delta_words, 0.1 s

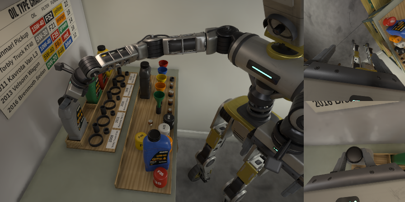R -351 553 572, -65 76 -5, -9 -1 100, 46. L 277 458 233, 0 100 0, -50 0 86, 110. Base. Camera 812, 0 69 72, 100 0 0

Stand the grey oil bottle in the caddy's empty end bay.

R right 1 down 16 near 1 tipaway 0 close 10 L right 1 B500500500
